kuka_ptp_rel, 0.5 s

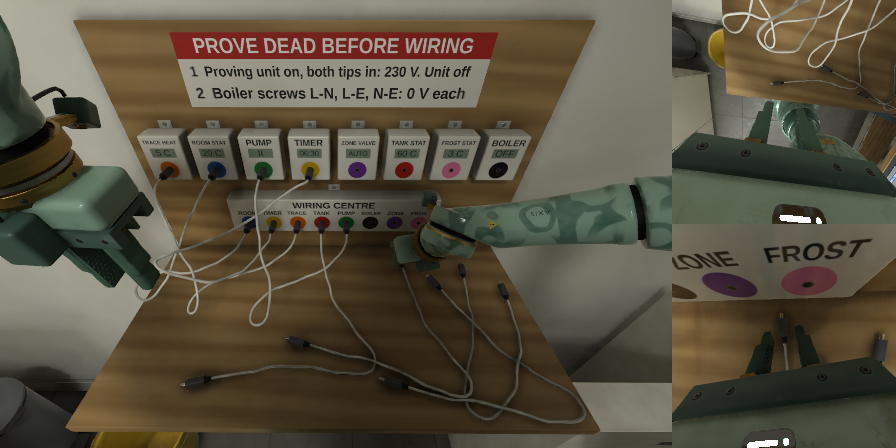R joints 105 32 -123 97 -138 52 -120, 595 -155 136, 54 12 -83, 21 -98 0, 31. L joints 139 57 -104 132 149 -106 101, 345 214 367, 13 -3 -99, -9 -100 2, 30. Torso joints 345. Base. Head 0 39. Camera 149 0 592, 78 0 -63, 0 -100 0

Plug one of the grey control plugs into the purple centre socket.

R: PTP_REL {A1 -3.28, A2 -2.13, A3 0.22, A4 -3.54, A5 -1.85, A6 -0.83, A7 2.03}
R: GRIP(28.2)
L: PTP_REL {A1 -0.08, A2 -0.05, A3 -0.02, A4 -0.11, A5 -0.05, A6 0.01, A7 -0.07}
